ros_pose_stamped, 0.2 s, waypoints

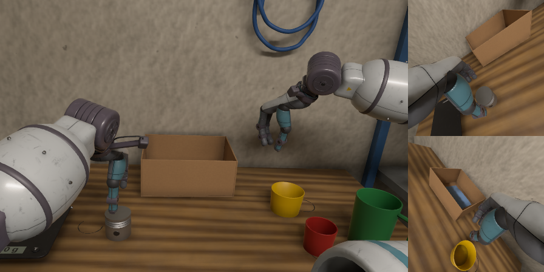R 769 115 1097, 0 -1 -100, 88 47 -1, 26, tips 21 35 153, 30 81 155, 6 82 154. L 627 542 1004, 0 -1 -100, -100 0 0, 91, tips 21 -2 153, 30 -114 155, 5 -114 154. Camera -117 417 1447, 93 -11 -35, -9 -99 7
right_pose: {position: {x: 0.7687, y: 0.1150, z: 1.0973}, orientation: {x: -0.516, y: -0.857, z: 0.003, w: 0.000}}
right_gripper: {position: 0.0260}
right_thumb: {thumb_x: 0.0212, thumb_y: 0.0349, thumb_z: 0.1531}
right_index: {index_x: 0.0302, index_y: 0.0810, index_z: 0.1547}
right_middle: {middle_x: 0.0057, middle_y: 0.0816, middle_z: 0.1542}
left_pose: {position: {x: 0.6265, y: 0.5415, z: 1.0040}, orientation: {x: 0.708, y: -0.706, z: 0.004, w: 0.005}}
left_gripper: {position: 0.0915}
left_thumb: {thumb_x: 0.0214, thumb_y: -0.0018, thumb_z: 0.1533}
left_index: {index_x: 0.0300, index_y: -0.1136, index_z: 0.1546}
left_middle: {middle_x: 0.0055, middle_y: -0.1137, middle_z: 0.1542}

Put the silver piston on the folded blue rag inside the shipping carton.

right_pose: {position: {x: 0.7687, y: 0.1147, z: 1.0973}, orientation: {x: -0.517, y: -0.856, z: 0.002, w: 0.000}}
right_gripper: {position: 0.0265}
right_thumb: {thumb_x: 0.0214, thumb_y: 0.0349, thumb_z: 0.1532}
left_pose: {position: {x: 0.6254, y: 0.5411, z: 0.9775}, orientation: {x: 0.708, y: -0.706, z: 0.004, w: 0.006}}
left_gripper: {position: 0.0918}
left_thumb: {thumb_x: 0.0214, thumb_y: -0.0022, thumb_z: 0.1532}
left_index: {index_x: 0.0300, index_y: -0.1135, index_z: 0.1545}
